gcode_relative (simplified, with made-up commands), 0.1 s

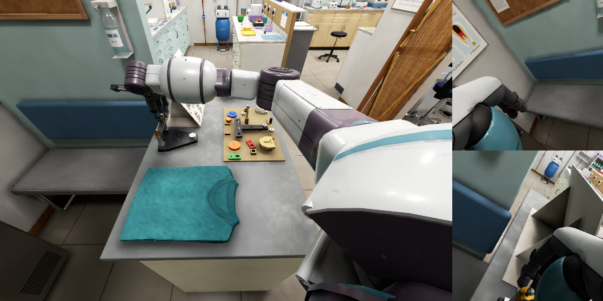R 852 -348 112, 2 1 -100, 62 -78 0, 16, tips 21 36 153, 33 72 154, 9 73 154. L 721 175 467, 0 0 -100, -100 0 0, 119, tips 22 14 152, 30 -130 154, 6 -130 154. Base. Head -47 45. Camera 169 -59 569, 48 -51 -71, -73 -68 0

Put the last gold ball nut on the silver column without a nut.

T1 G91 G1 X-0.6 Y0.1 Z-0.5 A0.1 B-0.1 C-10.8 S1.5
